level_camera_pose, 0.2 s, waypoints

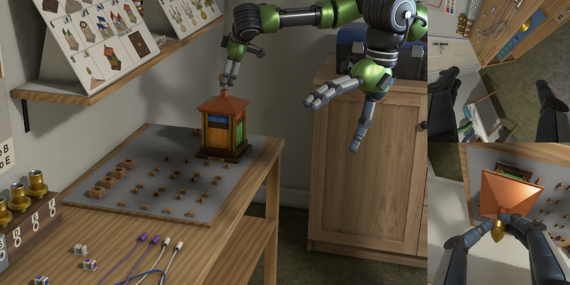R 36 546 1864, -25 95 20, -6 20 -98, 13, tips 0 -18 145, 12 9 145, -12 16 147. L 230 436 1184, -63 71 -31, 64 71 31, 126, tips 0 75 145, 12 -74 147, -12 -74 147. Base. Camera 790, 0 37 93, 100 0 0
R509637716475595520494520402013t500500500i500500500m500500500 L557609546437571469564571531126t500500500i500500500m500500500 B500500500

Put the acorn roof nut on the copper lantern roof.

R509636717459591506524516404000t500504499m500494498 L557609546437571469564570531126
